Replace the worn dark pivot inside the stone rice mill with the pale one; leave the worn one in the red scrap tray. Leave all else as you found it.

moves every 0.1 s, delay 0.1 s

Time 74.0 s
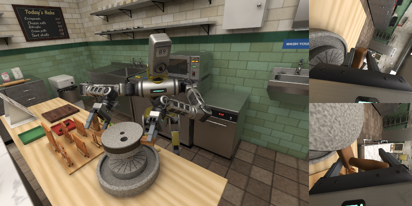C525 R422600393473557422481418446105e383575483 L489606375471548417484412455036e565613445

L502491505
R502492504498499501500 L502493506501499502500
R503495505 L503495507
R503498505 L503498507500499501500
R503500505497499501500 L503501507
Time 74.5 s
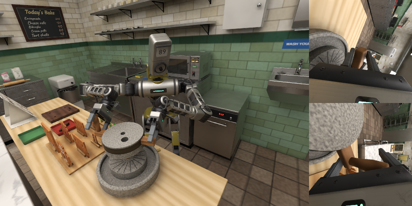C525 R423601393474557422481418446105e383575483 L490607376471548417484412455036e565613445

R502502504 L502503506
R501504504 L501505504
R501506504 L500507504
R501509504 L501510504
R502509504 L501510504
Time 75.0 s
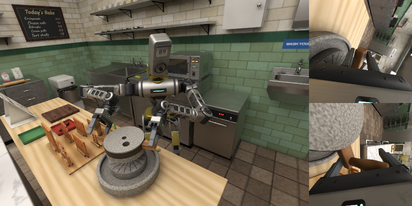C525 R423609393474557422482418446105e382578483 L490614376472548417484412455036e567618446

R502510504 L501511505
R501510504 L501511505501499501500
R501510504 L501511504
R501507504 L501508504
R502504503 L501506504
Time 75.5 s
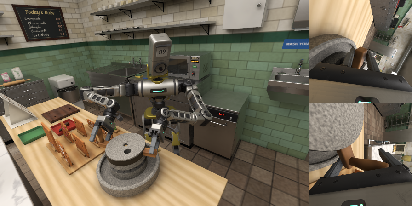C525 R423619393474557422482418446105e382582483 L490625376472548417484412455036e568623449

R502502504 L501503504
R502499504 L501500504
R502496504 L501497504
R501496503
L501494503501500501500
hold
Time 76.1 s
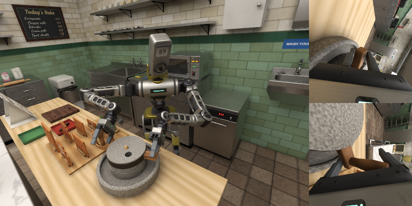C525 R423623394474557422482418446104e382584482 L490629376472548417485412455036e568626450

hold
R501501502498500500510 L500499502499500500522
hold
R500503502
R498504500e501498500
R499501502 L502503502502500500500
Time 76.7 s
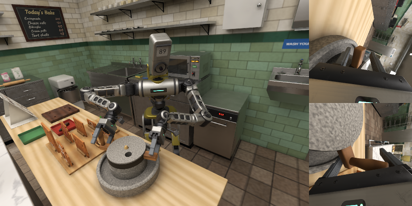C525 R424623394474555421482417447110e382584482 L490628377471546416485411456058e568626450

R502496506 L503499506
R503493511 L504495511
R505488517 L506490517
R507483524 L511484520500500500512
R508479527 L517479517
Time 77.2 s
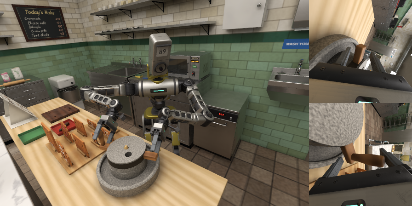C525 R425619400474555421483417448110e381583484 L492625383471547417485412455059e571626450

R508475526 L523475512500500500518
R507472524 L526473507
R506470520 L527473503500500500516
R506467516 L526474502
R505464513e503484503 L521478502501500500506
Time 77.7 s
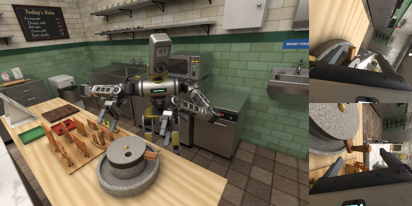C525 R429604412474555421482417448110e380579489 L506611387471547417485412456104e581621451

R503461510e504482503 L514485501
R502462508e504483503 L507491500
R502465507
R502471506 L501500500
R502480504
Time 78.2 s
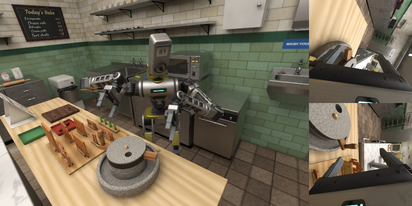C525 R431585418474555421482417448110e381571490 L511606388471547417485412455110e585618451

R501489502
hold
hold
hold
hold
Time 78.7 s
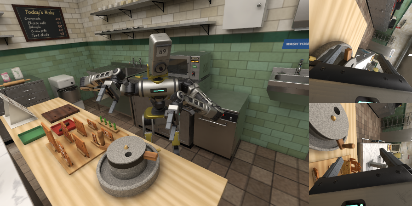C525 R432581419474555421482417447110e382568490 L511606388471547417485412455110e585618452

hold
hold
hold
hold
hold
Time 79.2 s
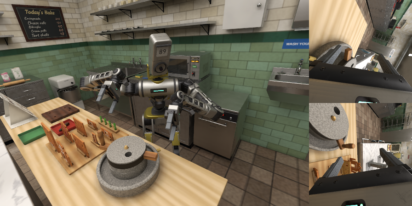C525 R432581419474555421482417448110e382569490 L511606388471547417485412455110e585618452

done
